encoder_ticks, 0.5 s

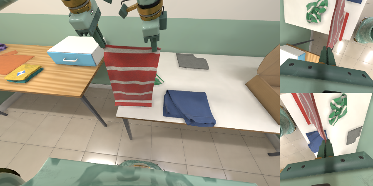R joints 136 1 -113 76 -101 103 -55, 534 -15 383, 31 -20 -93, 95 1 31, 3. L joints 119 44 -85 99 133 -113 3, 527 198 393, 30 -9 -95, -95 0 -30, 3. Torso joints 314. Base. Head 6 51. Camera 151 7 563, 62 6 -78, 10 -100 0
3596,2061,764,2911,896,3222,1422,3,3398,2548,1079,3177,3565,768,2080,3,314,0,0,2048,2112,2634

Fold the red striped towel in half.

3514,2031,731,2827,861,3156,1416,1,3302,2515,1095,3107,3437,835,1997,0,314,0,0,2048,2111,2634
